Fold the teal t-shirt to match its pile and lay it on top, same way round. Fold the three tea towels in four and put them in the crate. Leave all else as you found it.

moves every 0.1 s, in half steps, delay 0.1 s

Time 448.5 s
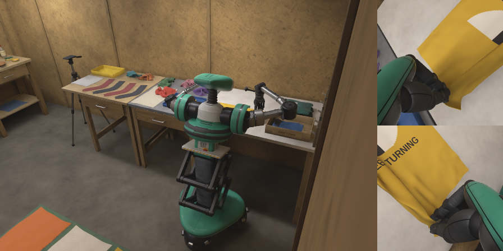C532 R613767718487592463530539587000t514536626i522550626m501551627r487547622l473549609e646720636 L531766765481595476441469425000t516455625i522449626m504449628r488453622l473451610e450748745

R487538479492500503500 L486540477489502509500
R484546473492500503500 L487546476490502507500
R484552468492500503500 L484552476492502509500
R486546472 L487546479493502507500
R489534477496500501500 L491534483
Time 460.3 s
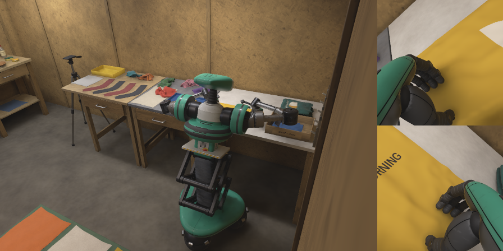C532 R613786728495600505548498588047t515516624i521578625m504578625r487578622l472580609e647728630 L540785773508600498444503417047t515484624i521422625m504422625r487422622l472420609e440756737

Rm500500501
hold
hold
R499508499t500505500i500496500m500495500r500495500l500495500 Lt500495500i500505500m500505500r500506500l500505500
L501506501499500501500
R500506500499500501500t500505500i500496500r500495500 Lm500505500r500506500l500505500
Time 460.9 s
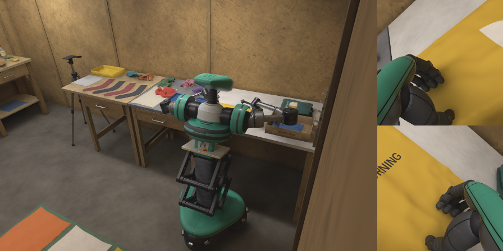C532 R613786728495600505548498588044t515517625i521576625m504576625r487576622l472578609e647728630 L540785773507600498444503417043t515483624i521424625m504424625r487424622l472422609e440757737

Rt500505499i500496500m500496500r500495500l500495500 L501506501499500501500t500496500i500504500m500505500r500506500l500505500
Rt500505500i500496501m500496501r500495500l500495500 Lt500497500i500504500m500505500r500506500l500505500
Rt500504500m500496501r500495500l500495500 Lt500497500r500506500l500505500
Rt500504500i500495500m500496500r500495500l500495500 Lt500496500i500504500m500504500r500506500l500505500
Rt500505500i500493499m500496500r500495500l500495500 Li500504500m500504500r500506500l500505500
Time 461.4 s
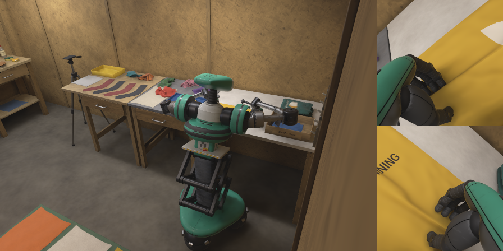C532 R613786728495600505548499588032t515523624i521570626m504569625r487568622l472571609e647728630 L540785773507600498444502417033t515479624i521430625m504431625r487434622l472430609e441757737

Rt500505500i500493499m500496500r500495500l501495500 Lt500496500m500504500r500506500l500505500
R500508500i500495500m500496501r500495500l501494500 Lt500496500i500504500m500504500r500506499l500505500
Rt500505500i500496501m500496501r500495500l500494500 L500508500t500495500i500504500m500504500r500506499l500505500
R500506500497500500500t500505500i500496501m500496501r500495500l500495500 Lt500495500m500504500r500506500l500505500
Rt500505500i500494500m500496500r500495500l500495500 Lt500495500i500504500m500504500r500505500l500505500
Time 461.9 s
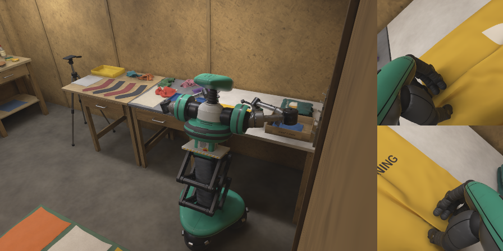C532 R613786728495600504548499588019t515528625i521562626m504563625r487561622l472562609e647728631 L540785773507600498444502417023t515475624i521436625m504437625r487443621l472438609e441757737

Rt500505500i500493499m500496500r500495500l500494500 L500508503t500495500i500504500m500504500r500505500l500505500
R500508500t500505500i500493500m500496501r500495500 Lt500494500i500504500m500504500r500506500l501505500
Rt500506500i500494500m499496501r500495500l500494500 Lt500494500i500504500m500504500r500505500l501505500
Rt500506500i500494500m499496501r500495500l500494500 L501506501t500494500i500504500m500504500r500505500l500505500
Rt500507499i500493498m500495500r500495500l500494500 Lt500494500i500504500m500504500l500505500
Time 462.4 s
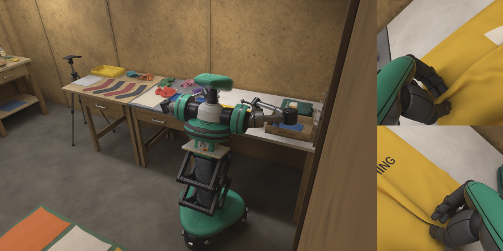C532 R613786728495600504548499588006t515534625i521553626m504556625r487553622l472554610e647728631 L540785773507600497444502417011t515468625i521442625m504443625r487451622l473445609e441757737

R500508500t500508499m500495500r500494500 L501508501t500494500i500505500m500504500l500505500
Rt500503499m500495500 Lt500494500i500505500m500504500
Ri500499500m500495500 Lt500494500i500505500m500505500
Rt500505499m500499500 L499508501t500493499i500505499m500505500
Rt501517495i499493497m500499498 Lt500498499i500506499m500505500
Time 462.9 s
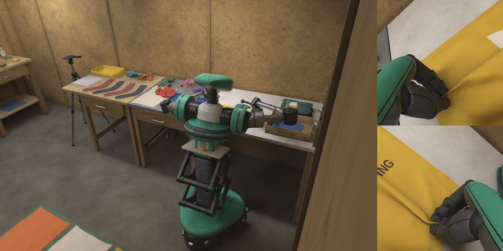C532 R613786728495600504548499588000t515535625i521551626m504549625r487547622l472549609e647728631 L540785773507600498444502417001t515463625i521447626m504448626r487453622l472451609e441757737

Rt502528489i499486494m501496497 Lt500490497i500505498m500502499
Rt504535484i498481492m501493496 Lt501478492i499511496m501505497
Lt503467486i499515493m501507496
Lt504464483i498518492m501509495
Rm500492496
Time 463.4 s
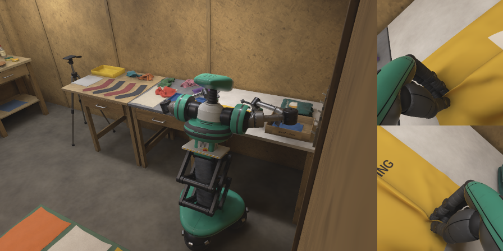C532 R613786728495600504548499588000t515539625i522551626m504550625r487547622l472549609e647728631 L540785773507600498444502417000t516462625i525449626m504448626r487453622l472451609e441757737

Li494516492
Ri498481491
Li496518492
R503506500
Rt505532484m502491496
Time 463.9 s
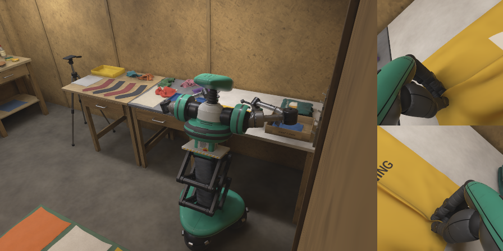C532 R613786728495600504548499588000t514540624i520552626m503550625r487547622l472549609e647728631 L540785773507600498444502417000t514461625i521448626m504448626r487453622l472451609e441757737

hold
Li495517492
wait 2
R501504499 L500506500
R501492499500500500500 L500496500
R501478501501500501500 L501480501
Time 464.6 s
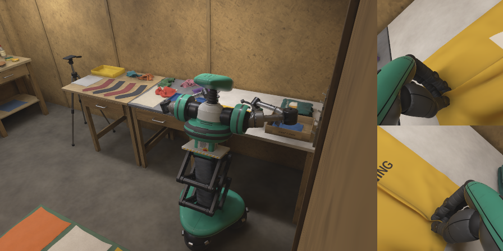C532 R613786728495600503548500588000t514540624i520552626m504550625r487547622l472549609e647728631 L540785773507600498444502417000t515461625i525449626m504447626r487453622l472451609e441756737

R503456503503500500500 L503460503
R503442503504500499500 L501442504
R503438506 L500438506501500499500
R504440510504500499500 L501440507
R509442517504498499500 L506444511503500497500
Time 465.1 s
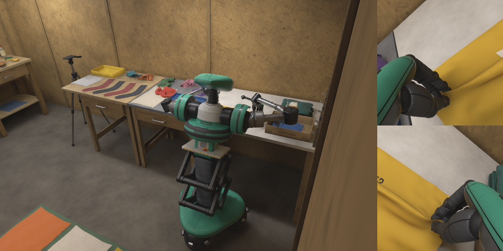C532 R614774729495600506548497588000t514540624i520552626m504550625r487547622l472549609e647725630 L540773774507600498444502417000t515461625i525449626m504447626r487453622l472451609e443753740

R513442521506498497500e497476508 L509442517
R516442527506498497500e497480514 L511442523506498497500
R517442531507498496500e497482517 L513442527507498496500
R518448535506498497500 L514446531507498496500
R521450541507496496500 L514452534507496496500
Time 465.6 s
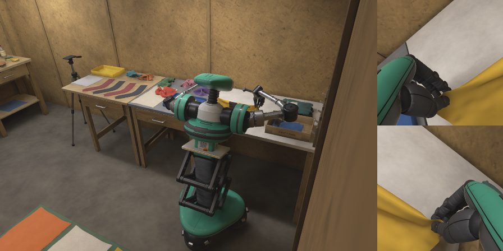C532 R617759736498599511546491588000t514540624i520552626m504550625r487547622l472549609e646720633 L543759780510599502445507417000t515461625i525449626m504447626r487453622l472451609e449750744

R521458541508496497500 L517458534507496496500
R521466541508498497500 L517466534508496494500
R523472542507498496500 L517472537508498494500
R524476547507498496500 L517478540507498496500e520488508
R526480548507498496500 L521480544507498496500e523486508
